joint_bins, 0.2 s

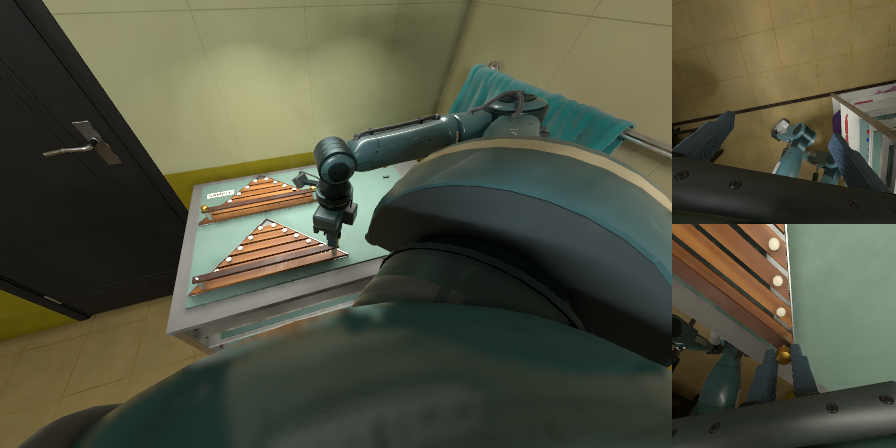R joints 47 85 -59 138 78 -84 -146, 287 -313 86, 0 0 -100, 32 -95 0, 17. L joints 98 97 -78 121 -81 107 -123, 302 435 237, 1 0 -100, 52 -85 0, 110. Torso joints 264. Base. Head -51 48. Camera 79 -61 502, 42 -52 -75, -78 -63 0

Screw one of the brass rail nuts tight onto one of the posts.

125 127 126 126 124 130 128 0 128 128 128 128 128 128 128 255 128 128 128 128 128 128
